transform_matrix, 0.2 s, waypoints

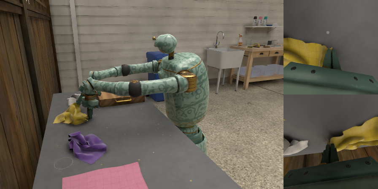R 787 -41 55, 58 21 -79, -34 94 0, 2. L 706 115 14, 9 0 -100, -61 79 -6, 2. Base. Camera 603 1295 563, -18 -93 -33, -98 19 0
right matrix: -0.740 -0.341 0.580 0.787 -0.270 0.940 0.209 -0.041 -0.616 -0.002 -0.788 0.055; gripper: 0.002
left matrix: -0.788 -0.608 0.095 0.706 -0.610 0.792 0.003 0.115 -0.077 -0.056 -0.996 0.014; gripper: 0.002
base: 0.000 0.000 0.000

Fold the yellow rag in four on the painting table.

right matrix: -0.740 -0.342 0.579 0.788 -0.270 0.940 0.209 -0.038 -0.616 -0.001 -0.788 0.062; gripper: 0.003
left matrix: -0.792 -0.604 0.091 0.705 -0.606 0.795 0.004 0.118 -0.075 -0.052 -0.996 0.022; gripper: 0.003
